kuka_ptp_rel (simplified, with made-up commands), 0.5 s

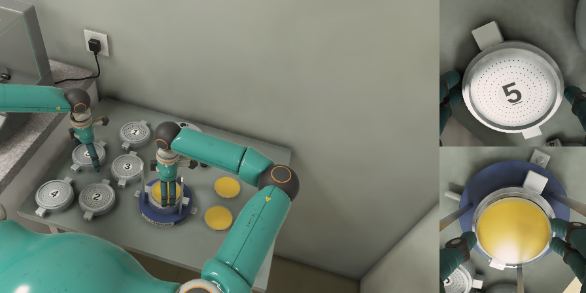R joints 116 43 -80 102 95 -84 -124, 458 -6 75, 1 1 -100, -88 -48 -1, 79, tips 0 -48 146, 12 48 147, -12 48 147. L joints 111 78 -96 101 -82 71 -82, 520 296 21, 0 0 -100, -60 -80 0, 114, tips 0 66 145, 12 -65 147, -12 -65 147. Torso joints 394. Base. Camera -141 -252 999, 66 12 -74, 31 -94 12

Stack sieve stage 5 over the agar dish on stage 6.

R: PTP_REL {A1 -0.45, A2 -0.07, A3 -0.25, A4 -0.03, A5 -0.49, A6 0.34, A7 -0.07}
R: GRIP(64.0)
R: SET_thumb({thumb_x 0.0, thumb_y -6.3, thumb_z 0.2})
R: SET_index({index_x 0.0, index_y 4.1, index_z -0.4})
R: SET_middle({middle_x 0.0, middle_y 5.4, middle_z -0.1})
L: PTP_REL {A1 -0.16, A2 -0.19, A3 -0.02, A4 -0.17, A5 -0.09, A6 -0.15, A7 0.01}
L: GRIP(96.7)
L: SET_thumb({thumb_x 0.0, thumb_y -11.9, thumb_z 0.0})
L: SET_index({index_x 0.0, index_y 10.9, index_z 0.1})
L: SET_middle({middle_x 0.0, middle_y 11.5, middle_z 0.1})
